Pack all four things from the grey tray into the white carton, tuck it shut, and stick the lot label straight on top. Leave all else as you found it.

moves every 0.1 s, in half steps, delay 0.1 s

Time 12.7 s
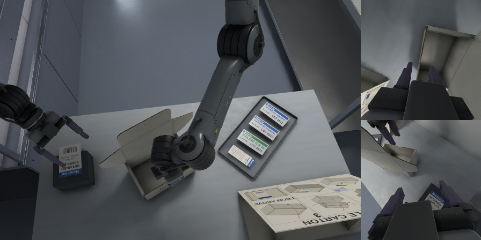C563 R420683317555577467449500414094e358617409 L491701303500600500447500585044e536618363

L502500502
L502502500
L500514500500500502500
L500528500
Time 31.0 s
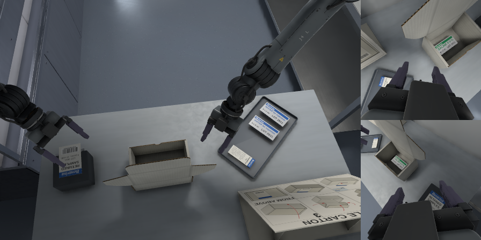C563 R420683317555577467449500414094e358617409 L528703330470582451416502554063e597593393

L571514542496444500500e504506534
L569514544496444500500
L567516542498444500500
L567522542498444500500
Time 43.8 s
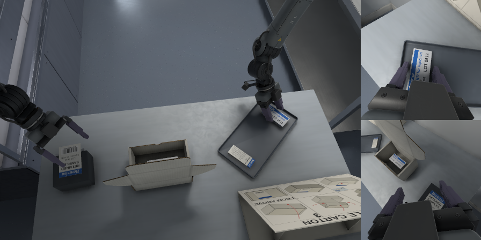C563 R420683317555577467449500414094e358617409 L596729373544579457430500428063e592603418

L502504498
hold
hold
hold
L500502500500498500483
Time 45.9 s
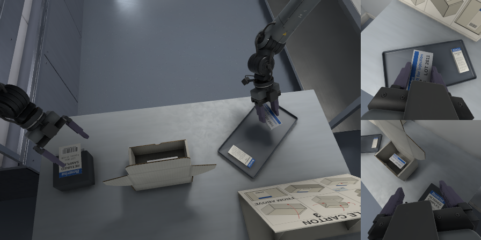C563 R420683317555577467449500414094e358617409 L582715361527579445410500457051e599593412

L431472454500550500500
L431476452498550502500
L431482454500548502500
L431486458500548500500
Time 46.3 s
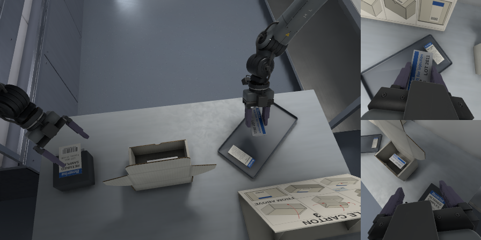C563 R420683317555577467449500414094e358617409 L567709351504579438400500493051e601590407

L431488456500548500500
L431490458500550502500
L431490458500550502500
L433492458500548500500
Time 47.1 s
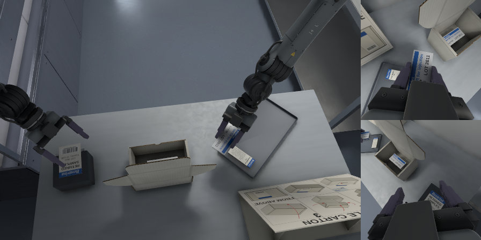C563 R420683317555577467448500414094e358617409 L536705333461579452422500563051e599590395

L430492464500546500500
L424494468500544500500
L414500473500538500500
L407504477502532500500
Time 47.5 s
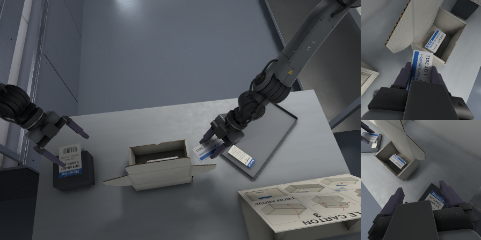C563 R420683317555577467449500414094e358617409 L520703325447579469449500586051e593594384

L399504482502528500500
L397504482500526500500
L401506484500524500500
L409506485500522500500e437522448
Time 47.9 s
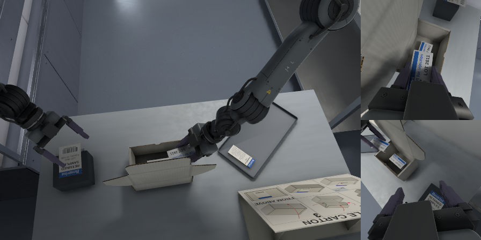C563 R420683317555577467448500414094e358617409 L498704320441579482470500596051e581601373

L431504490500518500500
L457502492500512500500
L482500497
L494500500
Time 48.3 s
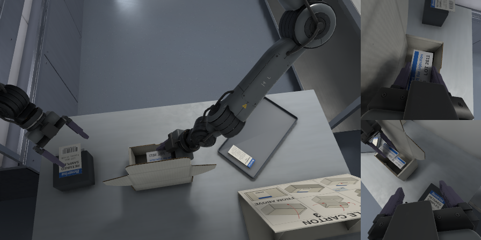C563 R420683317555577467448500414094e358617409 L482705318439579490484500599051e570605365

hold
hold
L506510500
L512522499
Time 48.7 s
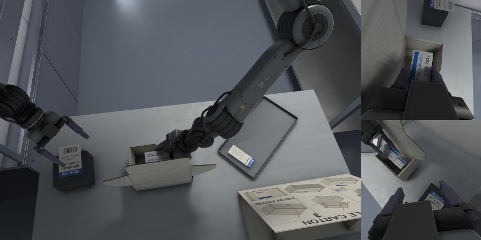C563 R420683317555577467449500414094e358617409 L481705318439579490484500599051e569605365

L514540501500500498500
L514554501
L508554502
L504544500498500500500
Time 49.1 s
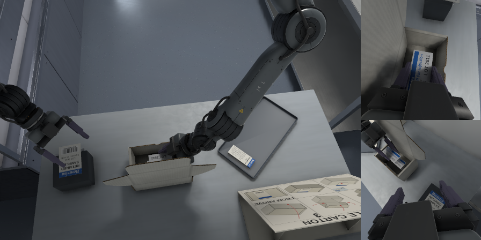C563 R420683317555577467449500414094e358617409 L484714318439579491484500599051e566608365

L502528500
L500516500
hold
hold
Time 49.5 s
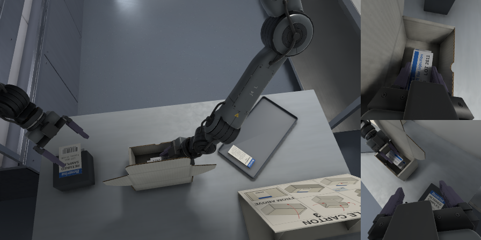C563 R420683317555577467449500414094e358617409 L485721318439579490484500599051e561611365

hold
hold
L500500500500500500512
hold
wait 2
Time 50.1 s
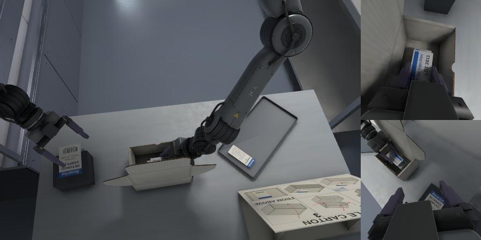C563 R420683317555577467449500414094e358617409 L485721318439579490484500599051e561611365

hold
hold
L502494500
L504482500
L514466501
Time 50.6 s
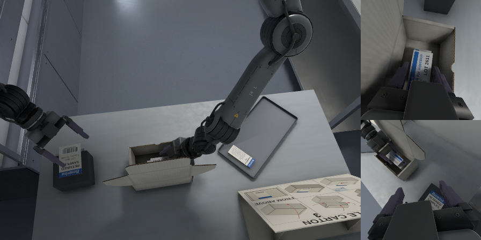C563 R420683317555577467449500414094e358617409 L485720318439579490484500599063e561611365

L526448507
L541440512502496500500
L553442513502488500500
L557454513500476500500e570464538
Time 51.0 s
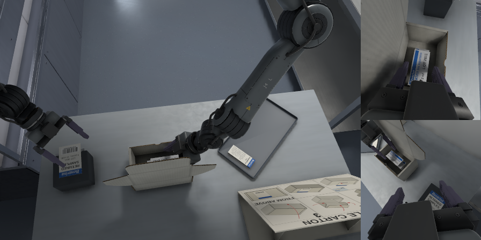C563 R420683317555577467449500414094e358617409 L490710319440579489483500599063e572605368

L555472511500462502500e559474547
L551488511500452502500
L551496511500446500500
L553496511500444500500
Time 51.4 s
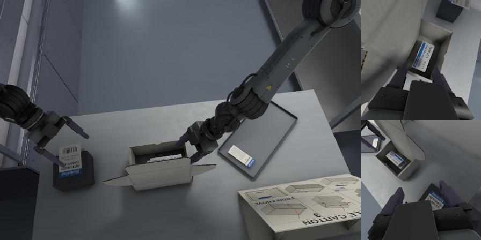C563 R420683317555577467449500414094e358617409 L503703322445579474457500590063e586600378

L553496509498442500500
L553496509498442500500
L553498511500444500500
L555500511500444500500
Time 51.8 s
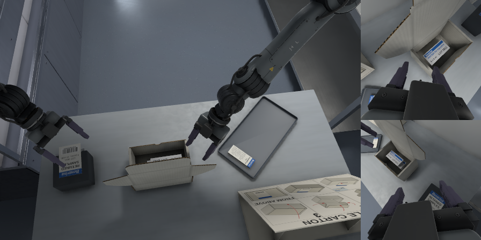C563 R420683317555577467449500414094e358617409 L514702324461579453423500564063e591599389

L555504511498442500500e502508528
L555510511498442500500
L553514511500444500500
L553518511500444498500
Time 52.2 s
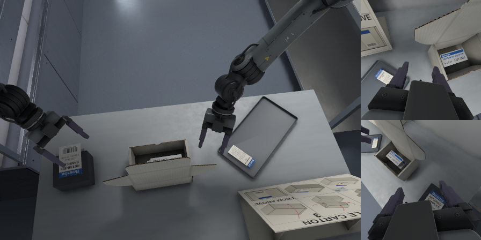C563 R420683317555577467449500414094e358617409 L527703326485579440403500525063e592600395

L551522511500442498500
L549526511500442500500
L547532511500444500500
L543534512500444498500
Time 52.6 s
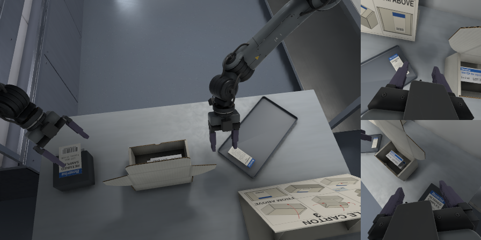C563 R420683317555577467449500414094e358617409 L538708329512579440402500481063e587607401

L539536512500444498500e454540505
L537536512500444500500
L537532510498446500500
L531528512500456498500
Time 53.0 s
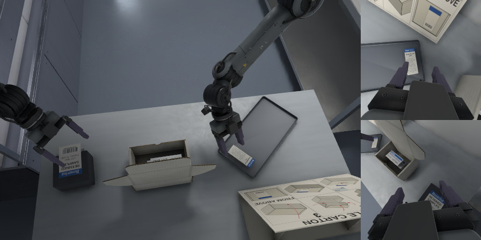C563 R420683317555577467449500414094e358617409 L548715331536579450419500441063e578615403

L521520509502470498500
L512510503500484500500
L504504502500494500500
hold
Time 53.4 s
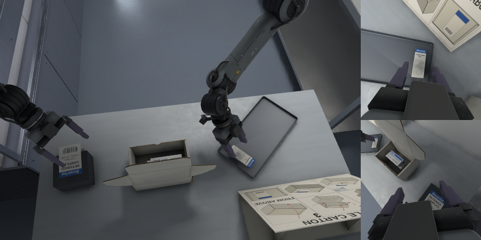C563 R420683317555577467449500414094e358617409 L553720333547579461436500423063e571620405

hold
hold
L502502498500500500488
L504506496
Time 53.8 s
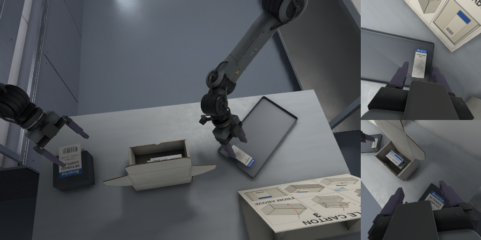C563 R420683317555577467449500414094e358617409 L553720333548579461437500423063e571620405

L506510494
L508514494498498500500
L513522489
L517532485
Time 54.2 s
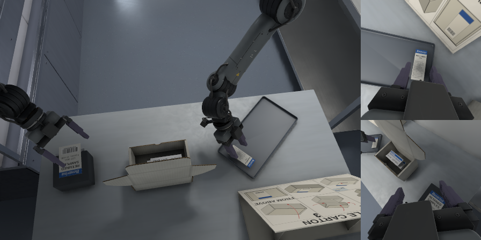C563 R420683317555577467449500414094e358617409 L554723332548579461437500422051e569621404

L519534483
L519530485
L514522491
L510512493
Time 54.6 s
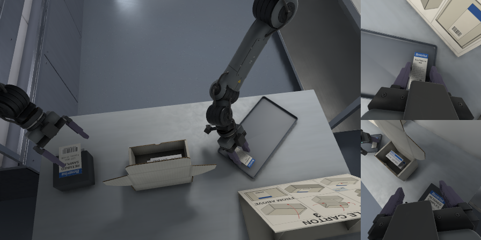C563 R420683317555577467448500414094e358617409 L558730328548579461437500422051e565624403

hold
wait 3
L500500500500500500484
hold
hold
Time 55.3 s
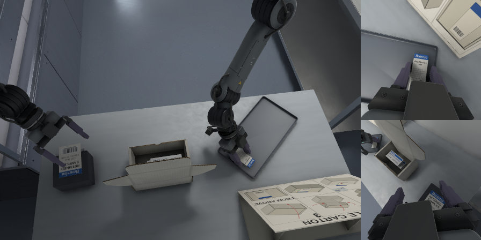C563 R420683317555577467449500414094e358617409 L559731328548579461437500422051e564624402

hold
hold
L500500500500500500493
L500496500
L500486500
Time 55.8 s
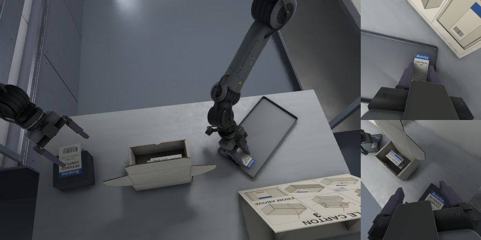C563 R420683317555577467449500414094e358617409 L559731328548579461437500422039e564624402

L498470502500502500500e530486504
L494452504502508500500e544476507
L488438505502518500500e555468511
L478432505500530500500e563458510
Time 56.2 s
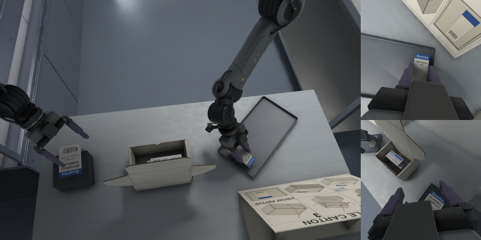C563 R420683317555577467449500414094e358617409 L558724328547579460435500424039e570621403

L470434506500540500500e564454504
L466444508500546500500
L465456510500548500500
L463468510500548500500
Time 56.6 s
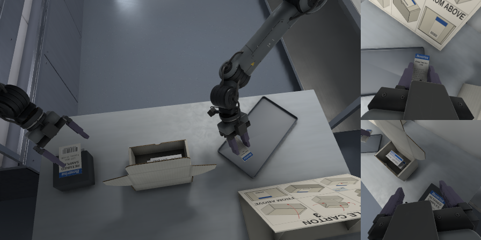C563 R420683317555577467449500414094e358617409 L552710330534579449416500445039e584611405

L460478508500548500500
L456484507498550500500
L450488501500550502500
L443494491500548502500
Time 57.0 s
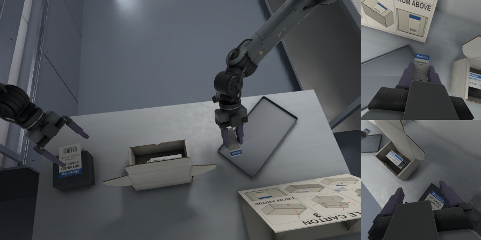C563 R420683317555577467449500414094e358617409 L543704332513579440402501480039e591604404

L437498484500548500500e505490474
L435502484500548500500
L435502482500548500500
L431502484502550502500
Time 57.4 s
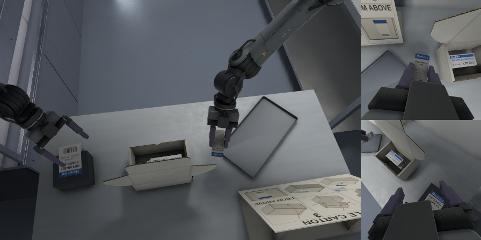C563 R420683317555577467448500414094e358617409 L530704329490579439401501517039e592601399

L433502484502548502500
L435502482500548500500
L433502484500548500500
L433502484500548500500
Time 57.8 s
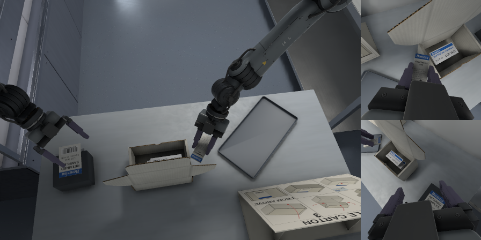C563 R420683317555577467448500414094e358617409 L515704325468579447414500552039e590602393

L435502486500548500500
L435502486502550500500
L437502486502548500500e467504442
L437502486500548500500
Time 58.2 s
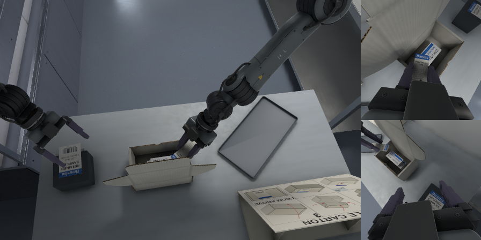C563 R420683317555577467448500414094e358617409 L500705322451579463440500580039e584605383

L439502487500548500500
L441502489502544500500
L451502491502536500500
L465502492500526500500
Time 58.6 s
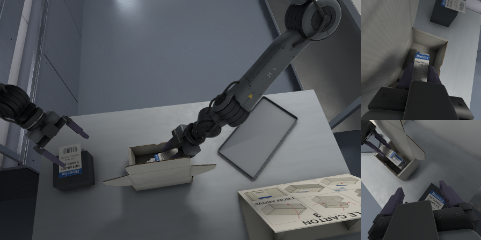C563 R420683317555577467449500414094e358617409 L486706320441579482471500596039e574606371

L482500497500516500500
L494500498
hold
hold
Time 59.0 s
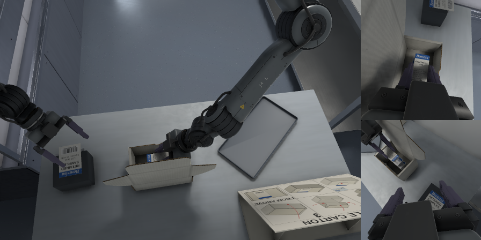C563 R420683317555577467449500414094e358617409 L481706319439579491485500599039e569606366

hold
L498514498
L496528494
L494540494
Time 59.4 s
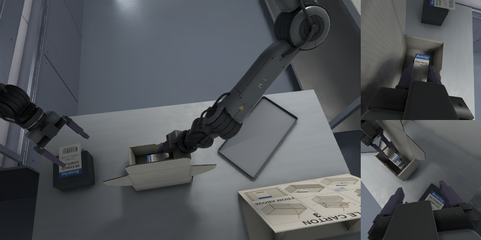C563 R420683317555577467449500414094e358617409 L481708318439579491484500599039e568607365

L498544496
L500534498
L500518500
L500508500
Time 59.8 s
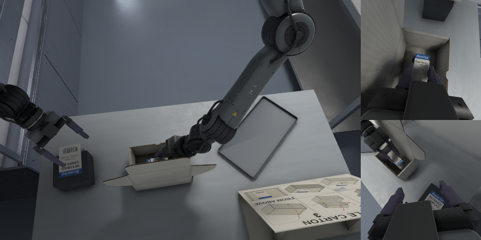C563 R420683317555577467449500414094e358617409 L480716318439579491484500599039e562610365

L500502500
hold
hold
R500500500500500500460 L500500498498500500512
R500500500500500500460
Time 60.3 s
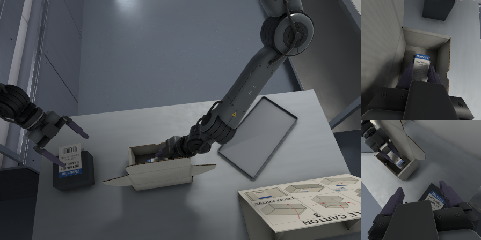C563 R420683317555577467449500414094e358617409 L480716318439579491484500599039e561611365

R500500500500500500460 L500500500500500500500
R500500500500500500460
R500500500500500500465
hold
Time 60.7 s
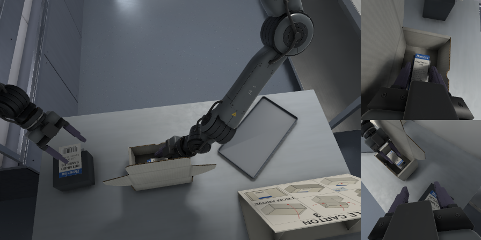C563 R420683317555577467449500414061e358617409 L480716318439579490484500599051e561611365

hold
hold
L500498500
R504502494496498506500 L502490502
R509502487491494515500 L508478502
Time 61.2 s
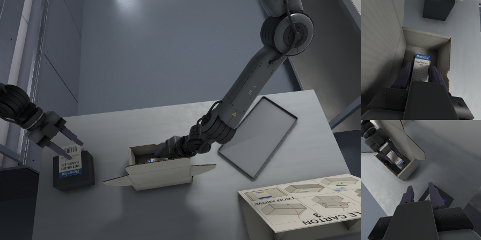C563 R420683317555577467449500414041e358617409 L480716318439579490484500599051e561611365

R519502477483488525500 L524462505496498492500
R524504469478484533500 L541448508489496485500
R528504464476482539500 L559444513485492477500
R528504460474482544500 L575446516480490471500e576454526
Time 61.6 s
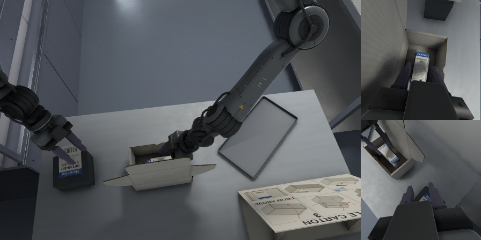C563 R423684312544581462458481411041e360618406 L485708319444582486483505598051e571606367

R530504458472482544500 L587450515476490467500e572452528
R530504460470480544500 L595456513474488463500e562456533
R528502460470480544500 L597460512476488463500
R526500460472482542500 L599464510476488463500
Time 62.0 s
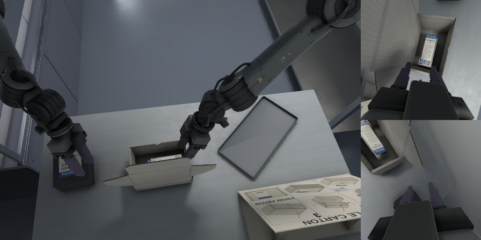C563 R430685303523584450482453414041e365618399 L504697321468589467479528594051e587596374

R524500465476484535500 L596466497474488463500
R520500473482488529500 L589470485474488463500
R509500483489492519500 L574474462476490465500
R506500492494496508500 L557478447478490469500
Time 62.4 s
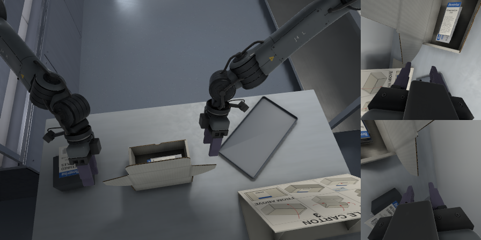C563 R435685295507578438508437422041e368616389 L525689321496585448482551584051e595589380

L535486448483492477500
L520492463489496485500
L509496479493498490500
hold
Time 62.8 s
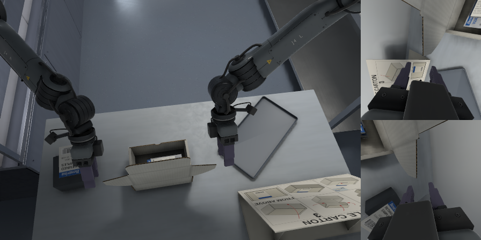C563 R436685294505577436512436424041e369616388 L534685311514577438488564576051e593590378

hold
hold
hold
Le500506508
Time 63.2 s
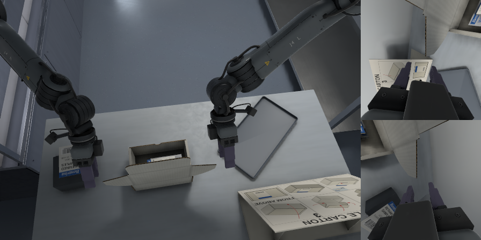C563 R436685294505577436512436424041e369616388 L535685310515576437488565575051e592591377

Le499516522
Le498522532
Le498524534
Le496524532
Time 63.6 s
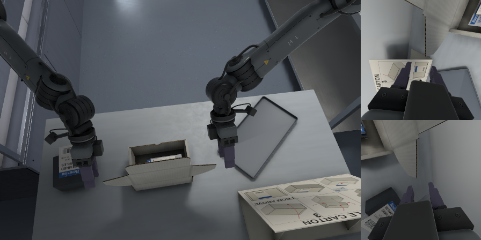C563 R436685294505577436512436424041e369615388 L535685310515576437488565575051e592594381

Le494526534
Le492526535
Le492522531
hold
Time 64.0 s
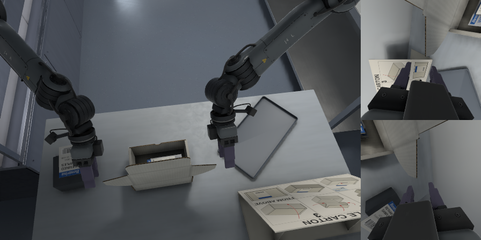C563 R436685294505577436512436424041e369616388 L534685310515576437488565575051e591600389

hold
hold
hold
R504500500504498500500 L494502498506500504489
R510502497510496497500 L486504497512500507500
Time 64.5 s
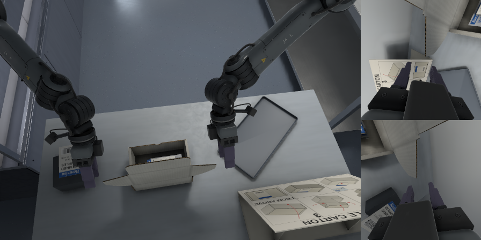C563 R436685294505577436512436424041e369615388 L534685310515576437488565575051e590601391

R520504499522496495500 L476506495519502513500e485524521
R528508502530496494500 L470508496525504519500
R532508504536494492500 L470510496531504520500
R532508504539494490500 L467508492533506522500
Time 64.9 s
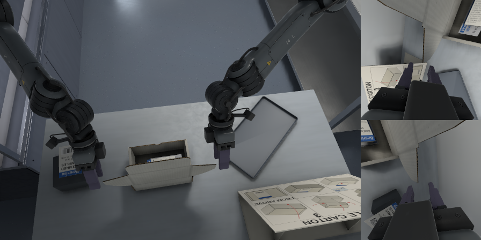C563 R440686294510585448512447416041e375618386 L529687309507585448484552584040e587605394

R534508506541494490500 L462508494535506524500
R539510508542494492500 L462508496537506524500
R539508508542494492500 L462508494537506524500
R536506506539494490500 L461506492535506524500
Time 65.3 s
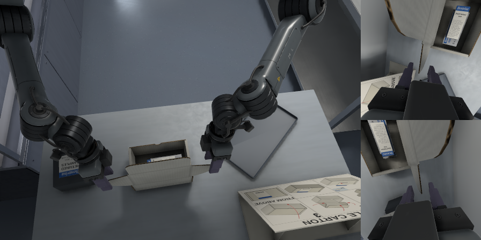C563 R447689295518595476513474404041e392617378 L522689308490595472481526595040e575614389

R528504506532494492500 L468504494529506518500
R520502507524496495500 L480502497521506513500e479490451
R512500505514498497500 L490502501510502507500e494490470
L498500498504500502500
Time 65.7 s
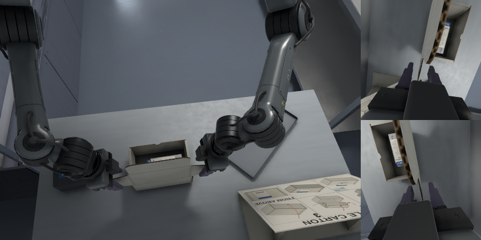C563 R454690297525597501516497401041e406608364 L515690307475597494483502599040e567615376

L498500502
hold
R500502500500500500460 L500500500500500500460
hold
